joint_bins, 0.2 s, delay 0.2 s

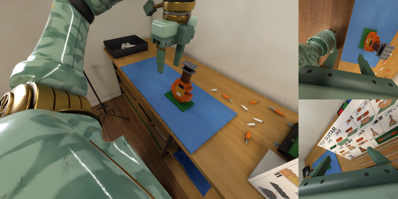R joints 77 118 -38 137 -88 70 -137, 385 -378 298, 64 19 -74, -36 -78 -51, 110. L joints 137 54 -94 117 164 -127 12, 413 233 291, 1 0 -100, 99 -14 1, 60. Torso joints 233. Base. Head 47 49. Camera 165 57 464, 44 48 -76, 74 -68 0

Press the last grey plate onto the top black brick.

done
